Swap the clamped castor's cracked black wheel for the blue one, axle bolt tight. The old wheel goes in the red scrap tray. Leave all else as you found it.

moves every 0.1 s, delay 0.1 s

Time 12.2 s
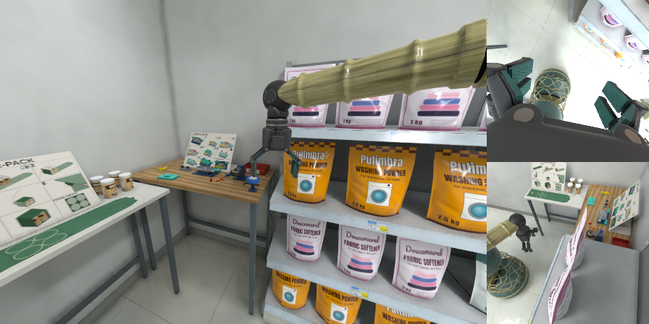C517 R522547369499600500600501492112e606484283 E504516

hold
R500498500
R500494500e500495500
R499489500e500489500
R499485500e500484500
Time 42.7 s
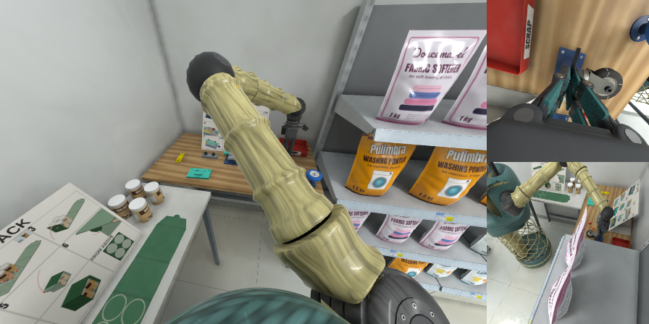C538 R559625435500600500479500402006e479522357 E470538

R500474499e498490492
R500474496500502500500e497491492
R501484488500508500500e494494492
R503495479500516500500e489498491
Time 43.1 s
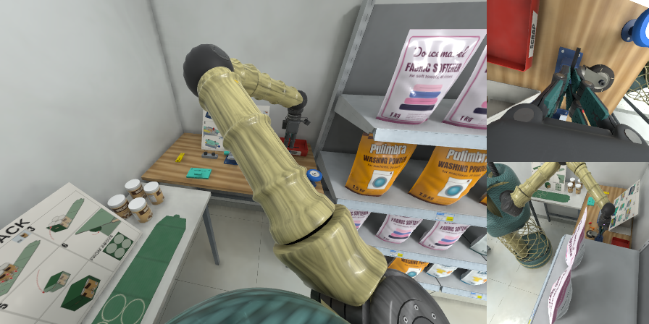C538 R559616434500600500478500402006e478519354 E470538

R505501467500524500500e485501490
R506502460500529500500e482502488
R504501464500526500500
R503501474500520500500
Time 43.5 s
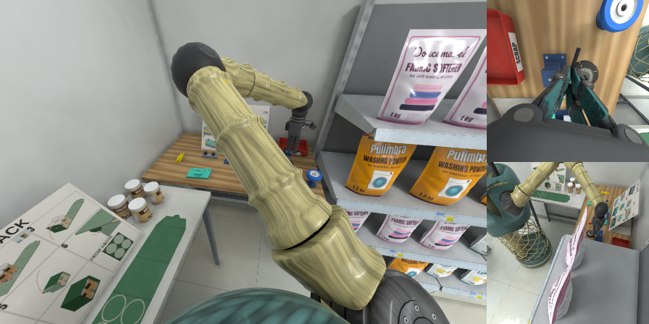C538 R561615419500600500444500417006e471519349 E470538

R502501487499511500500
hold
hold
hold
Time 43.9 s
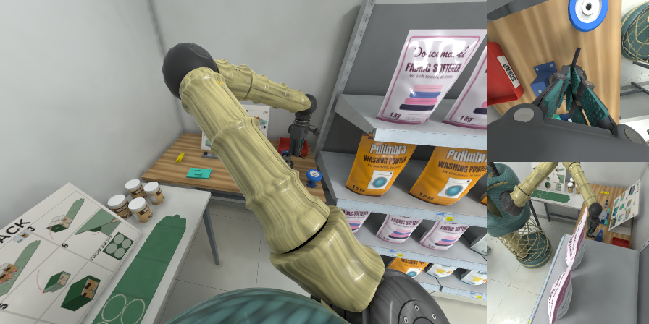C538 R562616415500600500433500426006e470519348 E470538

hold
hold
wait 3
R498501492501507500500
R496502484501514500500e487505493
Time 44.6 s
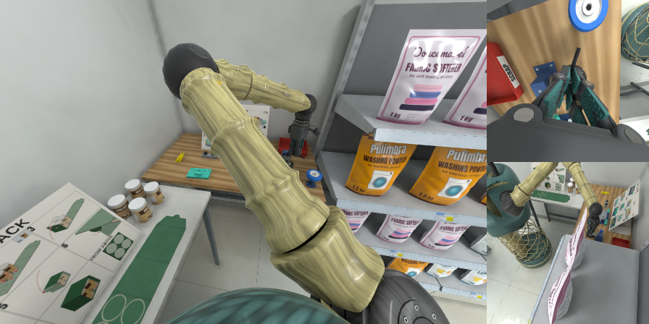C538 R562616414500600500432500426006e469519347 E470538

R494501481500516500500
R495501484500515500500
R498504490500509500500
R499506496
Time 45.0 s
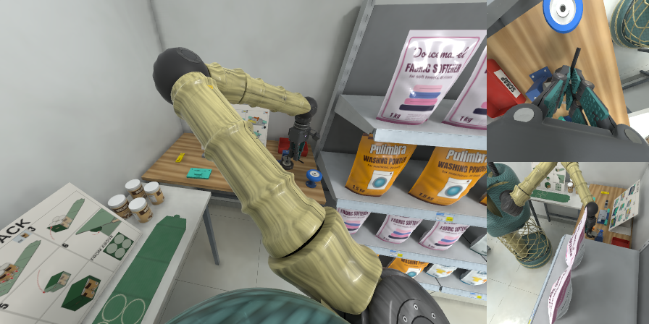C538 R560617407500600501418500443006e465521345 E470538

R499504501499500500500
R499501502
R499501501500499500500
R498501500500498500500
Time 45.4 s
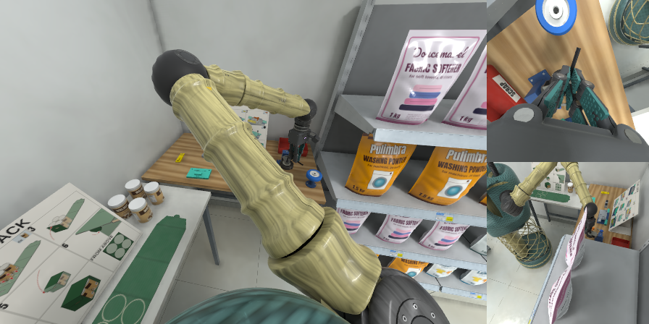C538 R560618407500600500417500444006e465521345 E470538

R498501499
R499501498500499500500
R501501499500499500500
R502501500500498500500
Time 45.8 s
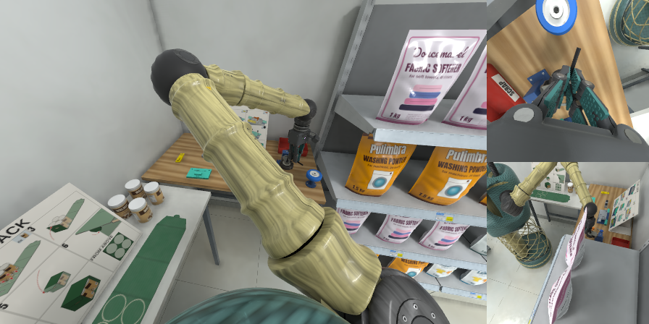C538 R560618407500600500418500442006e465521345 E470538

R503500501
R502500501
R500500502499499499500
hold
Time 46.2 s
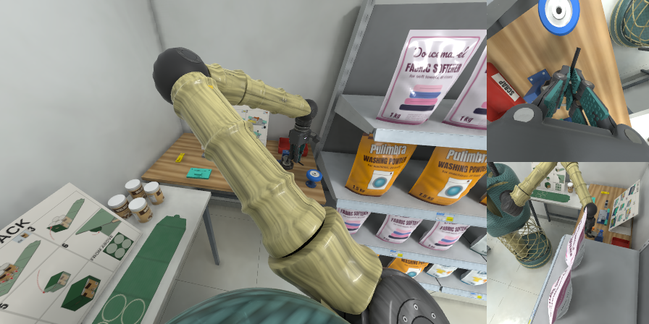C538 R561618407500600500419500441006e466521345 E470538

R498500500500499500500
hold
R499500499500499500500
R500500499500498500500
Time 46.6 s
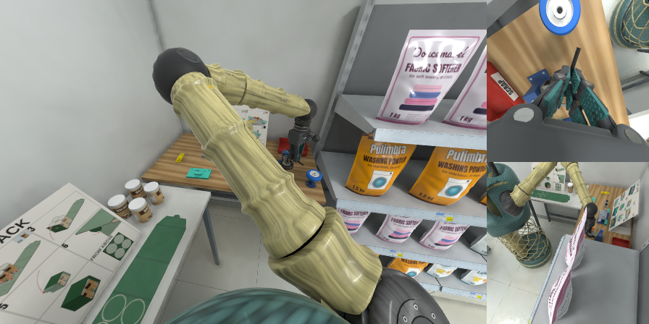C538 R560618407500600500420500440006e465521345 E470538

R500500500500495500500e500501500
R502500501500493500500e502501502
R503501502500492500500
R503501503500492500500
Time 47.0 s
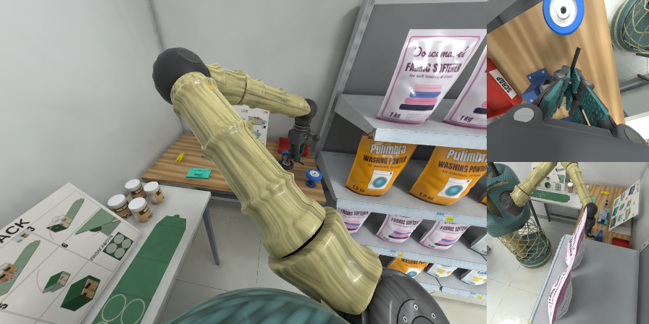C538 R561618408500600500425500434006e466520346 E470538

R502501502500492500500
R501501502500491500500
R501501502500491500500
R501501502500492500500
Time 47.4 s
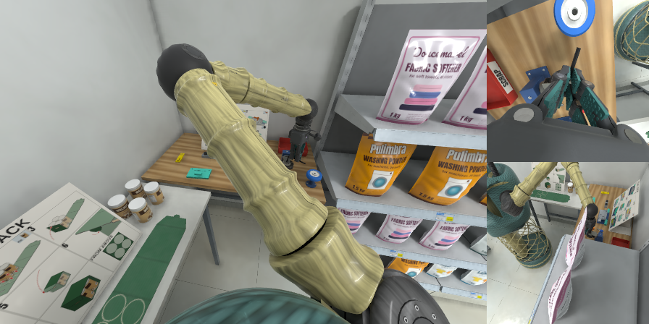C538 R562619409500600500434500425006e468518346 E470538

hold
hold
hold
R500500501500495500500e501500501
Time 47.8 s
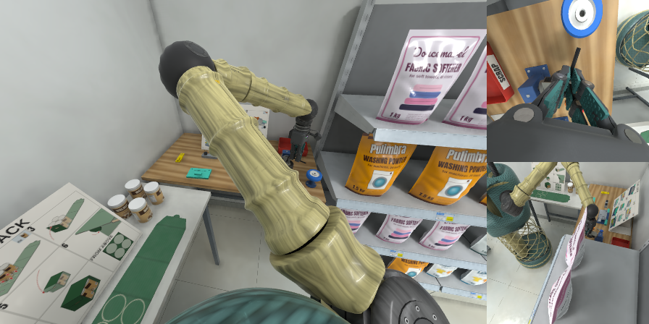C538 R562619409500600500439500421006e469518346 E470538

R502500502500490500500e503498502
R502500503500487501500
R502500504501486500500
R503501506501483500500e507495501
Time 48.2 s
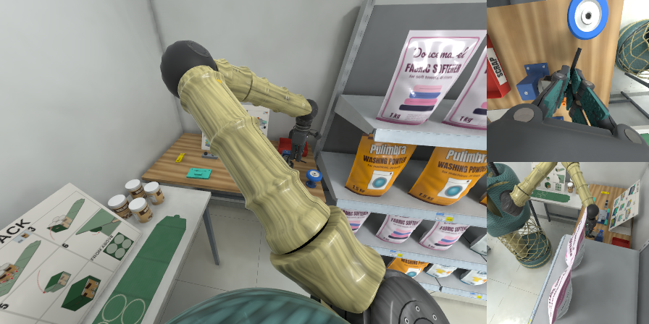C538 R563619410500600499450499413007e471516347 E470538

R503500507500480500500e509494502
R503501508500477501500e512491503
R503501509501473501500e513488502
R502500510501469501500e515486501
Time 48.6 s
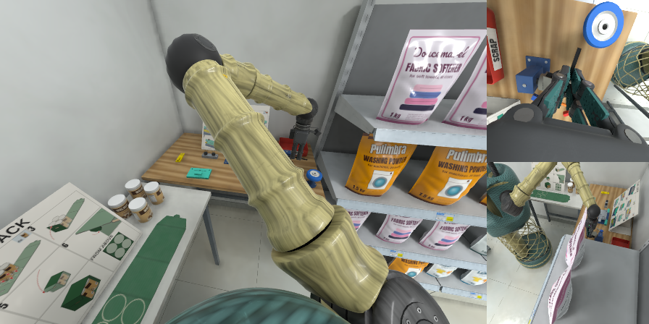C538 R564619412500600499472499404006e474515348 E470538

R501500511501465501500e516485501
R499500512500461501500e517484500
R497500512501459500500e518483499
R495500512501457500500e518482498
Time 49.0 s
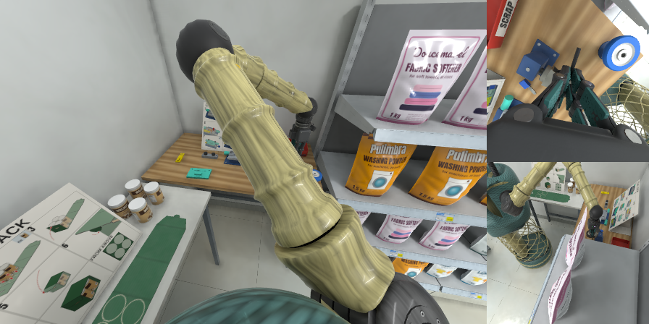C538 R564619417500600499530499405006e482507348 E470538

R493499511501456500500e518482497
R491499510500457500500e518483496
R490499508500459501500e517483495
R490499506501465501500
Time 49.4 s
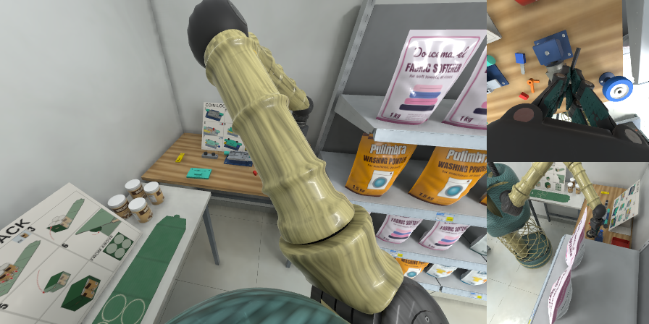C538 R560619422500600500581499441006e489500347 E470538

R492499504501472500500
R494499502500480500500
R495499501500487500500
R497499501500493501500
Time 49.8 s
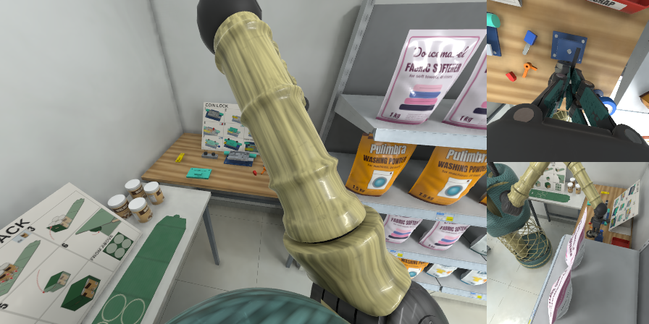C538 R557619423500600500597500476006e493496345 E470538

R499499500
hold
hold
R500492500
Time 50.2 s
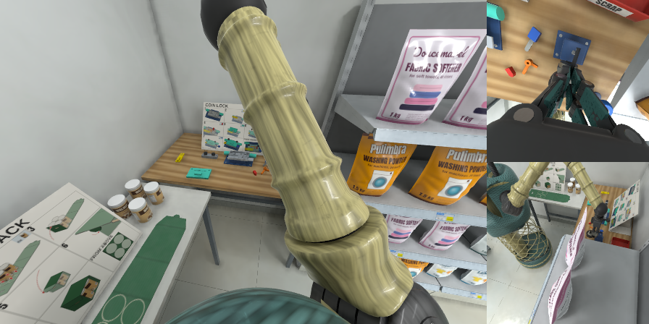C538 R557619423500600500598500480006e494495345 E470538

R500485500500502500500
R500487502500511500500e489504498
R501494504500521500500
R501500508500531499500
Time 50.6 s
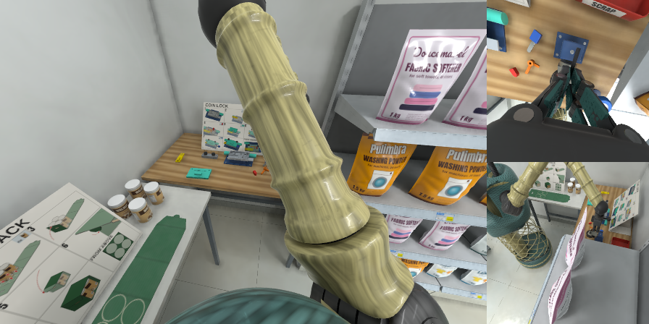C538 R557615424500600500595501469006e491497345 E469538

R502500510500539500500e481524510
R502500509500542500500
R501499509500542500500
R501500510501543500500e485524510
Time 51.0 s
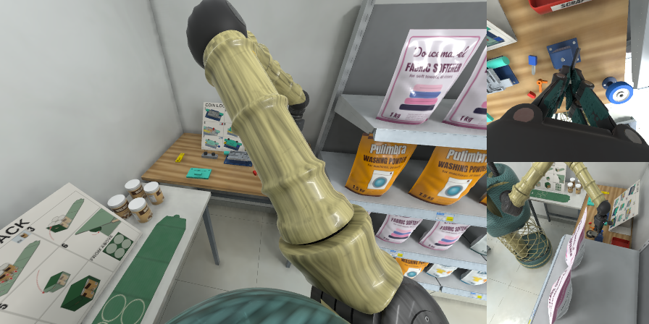C538 R558614428500600500569500428006e485504348 E470538

R502500510501543500500e486526510
R502500510500542500500e489524510
R502500509500539500500e491521509
R501503507500530500500
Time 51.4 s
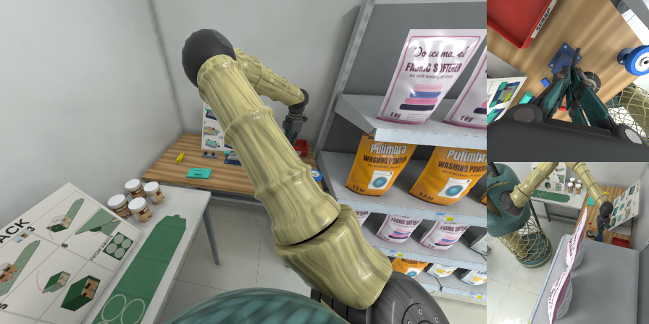C538 R559615433500600500505500400006e479517353 E470538

R501508504500520499500
R500516502500511499500
R500524500
R500521500
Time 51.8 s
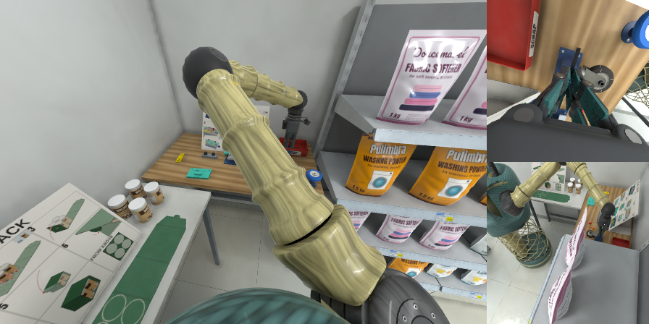C538 R559620434500600500479500402006e478522356 E470538

R500512500500499500516e500506503
R500504499e499504501
R500500499501500500500e499502500
R500501500
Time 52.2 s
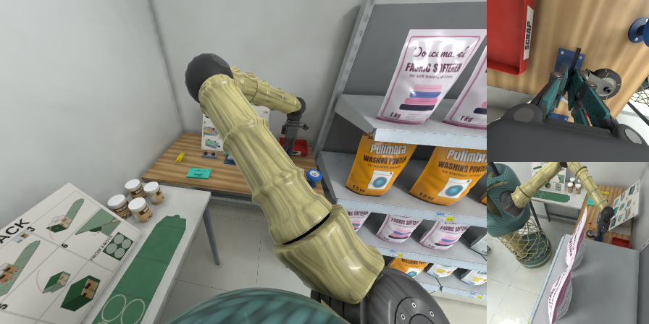C538 R559624434500600500480500402022e478524357 E470538

R500501500500500500500
hold
hold
hold
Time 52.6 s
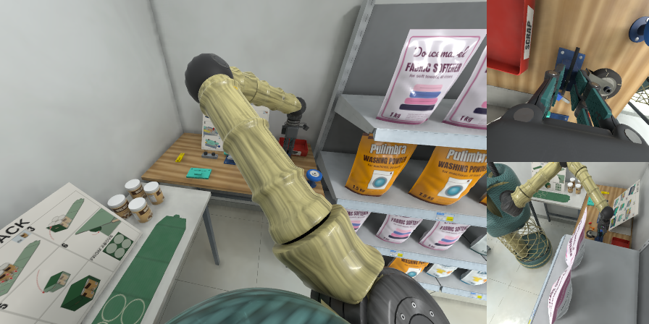C538 R559624434500600500479500402023e478524357 E470538

hold
hold
hold
R500493499500502500500
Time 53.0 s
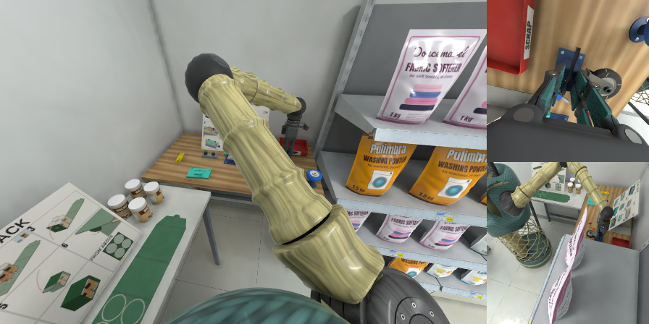C538 R559624434500600500479500402023e478524357 E470538

R499486497500505500500
R498487493500515500500
R497494489500527500500e487508496
R497499486500539500500e482515496
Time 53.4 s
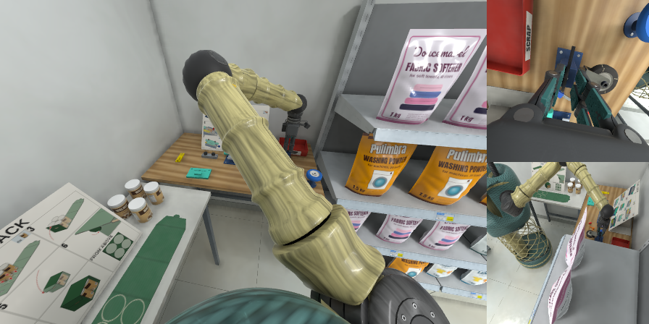C538 R559620433500600500469500405022e477522355 E470538

R496501484500547500500e481516495
R496500482500551500500e480516493
R496499481500552500500e480516493
R495500481500553500500e481515493
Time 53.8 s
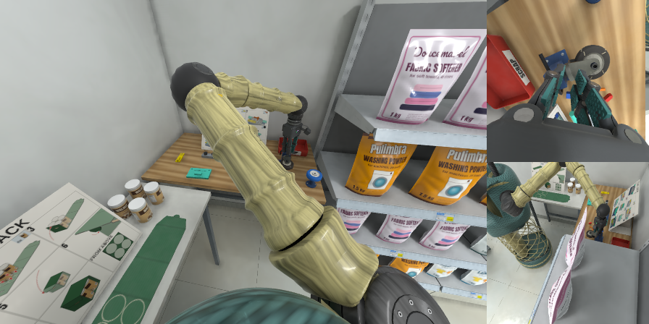C538 R557620426500600501412500452022e466530352 E470538

R495500481499552500500e483514493
R496500482499550500500e484515493
R497500483500547500500e485514493
R497503487500536500500
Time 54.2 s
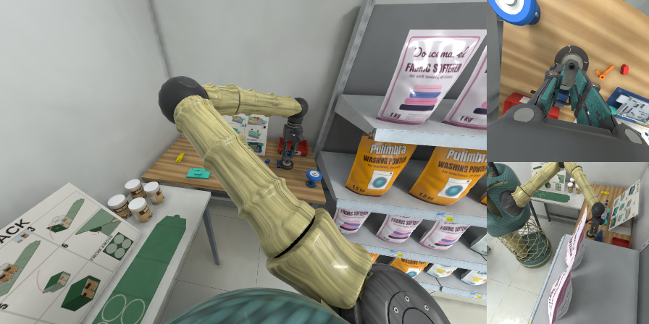C538 R556620418500600500403500526022e460536349 E470538

R498505492500524500500
R499511496500513500500
R500515498
R500514499e498510503
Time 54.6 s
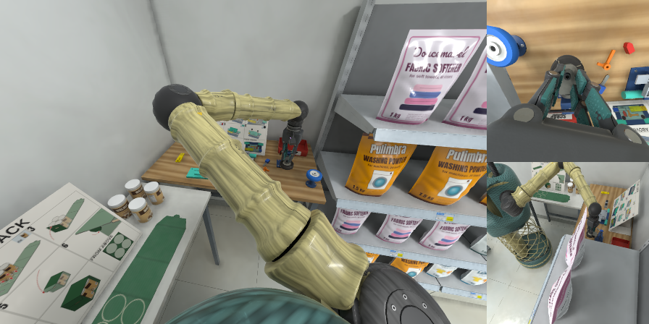C538 R555624415500600500416499554022e458539349 E470538

R500510500
R499505500
hold
hold
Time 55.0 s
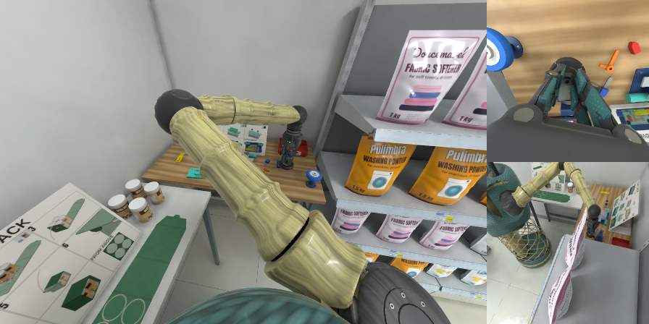C538 R555627415500600501416499554022e458541350 E470538

hold
hold
R500502500
R500500500
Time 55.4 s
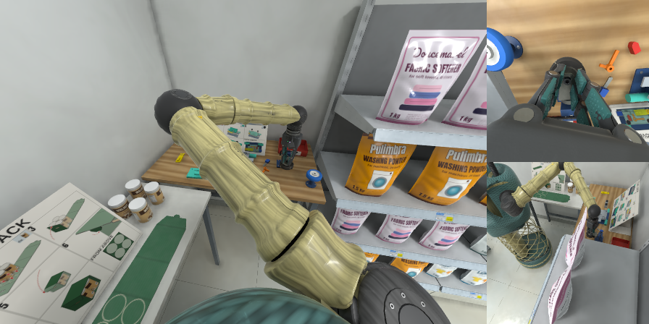C538 R555627415500600501416499554022e458541350 E470538

hold
hold
R499500500499500500478
hold
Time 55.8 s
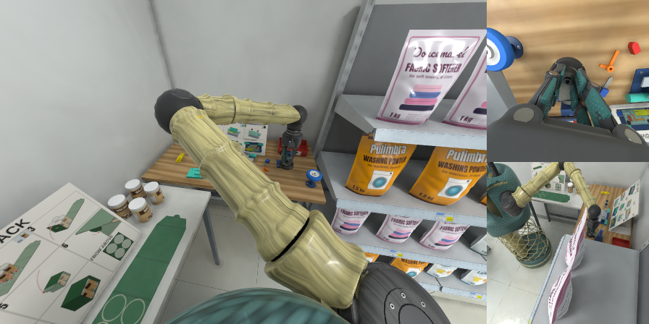C538 R555627415500600500416500554022e458541350 E470538

R500500500
hold
R498499500
hold
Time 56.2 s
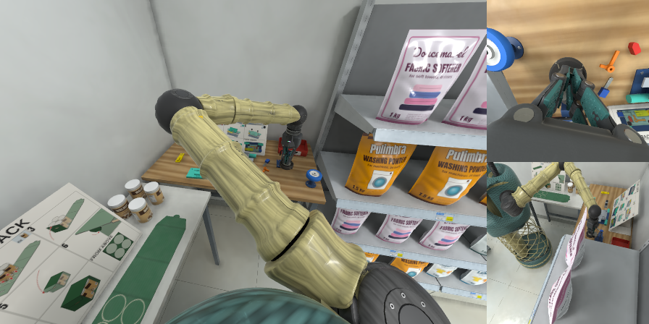C538 R555627415500600499416500554007e458541350 E470538

hold
hold
hold
R499499500501478500500e501494498
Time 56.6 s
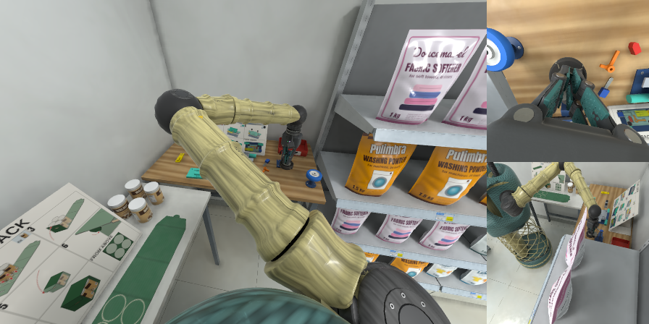C538 R555627414500600499416500554007e458541350 E470538

R499499500500457500500
R499499500500449500500e506484498
R499499500500448501500e506485499
R500499500500448501500
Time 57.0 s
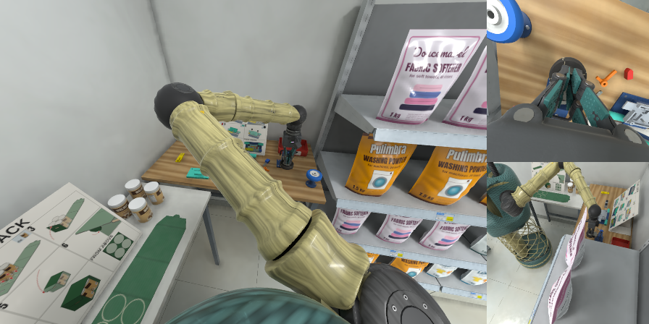C538 R555627415501600500400501499007e460535349 E470538

R500499500500448501500e510481499
R500499500500448501500
R500499500499448500500e510482498
R500499500500448500500e510482498
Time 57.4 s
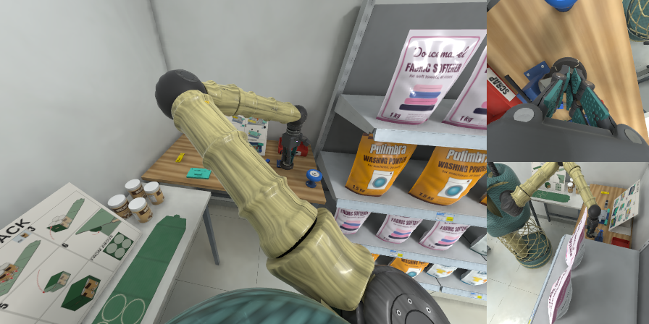C538 R555627414500600500429500429007e464527348 E470538

R500499500500449500500
R500499500500449500500e513479498
R500499500499448501500
R501499500499448500500e516478498
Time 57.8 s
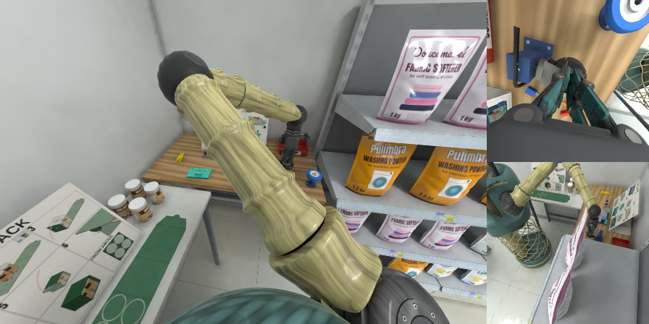C538 R555627415500600500498500400007e469518347 E470538

R501499500500450501500e516479498
R501499500500455501500
R501499500500463500500
R501499500500479500500
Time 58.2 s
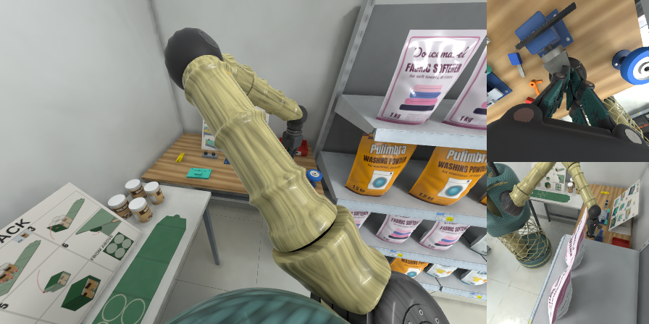C538 R555627415500600500563500423007e476510346 E470538

R501499500500493500500
hold
hold
hold
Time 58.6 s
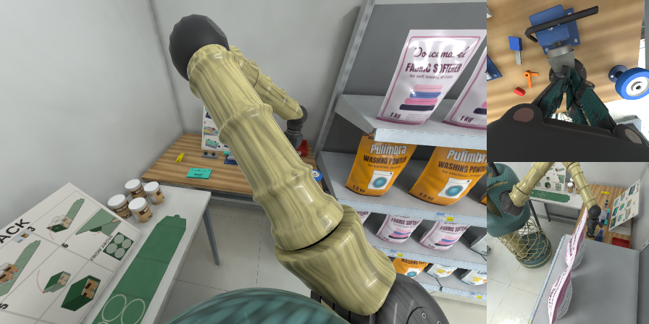C538 R555626414500600500573500431007e477508346 E470538

hold
R501499499500477500500e507492499
R501500499500453500500
R501500499500443500500e527473496
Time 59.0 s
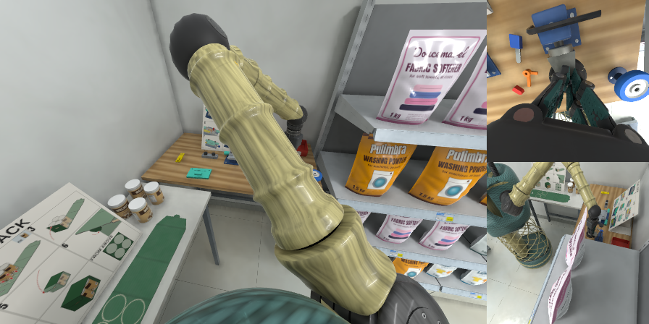C538 R555627414500600500587500450007e481504345 E470538

R501500499499442500500
R501500499499442500500e534473495
R501500499500442501500
R501500499500442501500e541473495
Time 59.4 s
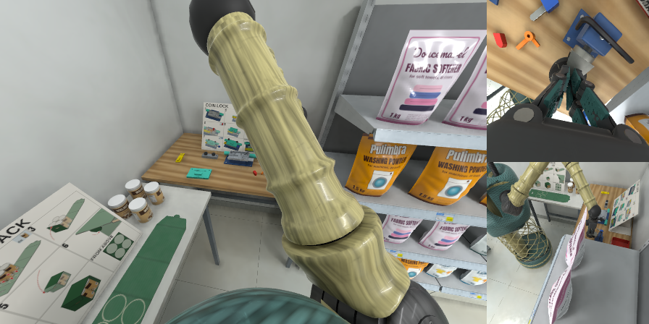C538 R555626415500600500594500533007e496492343 E470538

R501500499499442501500
R500500499499442500500e545478496
R501500499499442500500
R501500499499442501500e549482496
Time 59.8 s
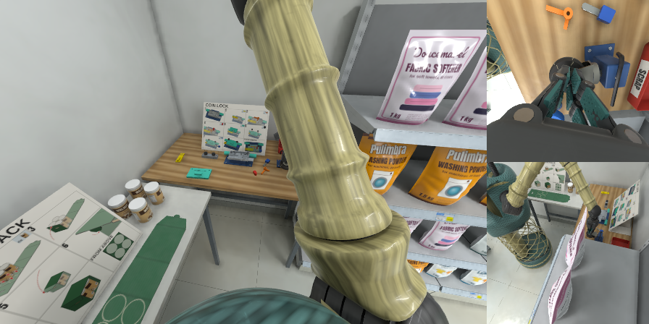C538 R555626415501600500536500593007e514483341 E470538

R501501499499442501500
R500501499499442501500e551488496
R500501499499443501500e550491496
R500501499499449501500e545494497
